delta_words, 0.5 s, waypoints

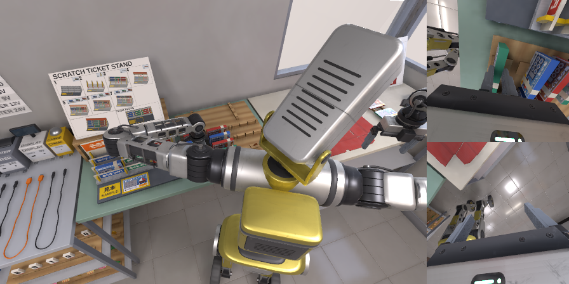R 575 575 465, 0 100 0, 98 0 -20, 110. L -87 776 603, 0 100 0, -30 0 95, 17. Base. Camera 852, -2 75 66, 100 3 0

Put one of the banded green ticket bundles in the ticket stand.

L left 46 up 54 near 3 ccw 1 close 17 B500500500
